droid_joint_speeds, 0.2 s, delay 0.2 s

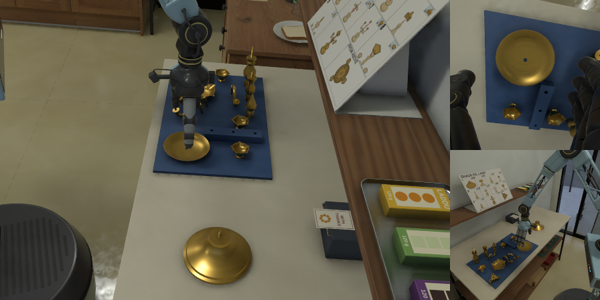R joints 29 37 15 116 -19 30 -76, 615 -167 120, -1 0 -100, 24 97 0, 150, tips 0 -88 176, 30 85 178, 0 85 178, -30 85 178. Torso joints 564. Camera 301 -1159 906, 31 70 -65, 94 -34 8

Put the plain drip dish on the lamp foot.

[-0.08, 0.22, -0.11, -0.03, -0.08, -0.20, 0.07, 0.02, 0.000, 0.000, 0.000, 0.000, 0.000, 0.000, 0.000, 0.000, 0.000, 0.000, 0.000, 0.000, 0.000]
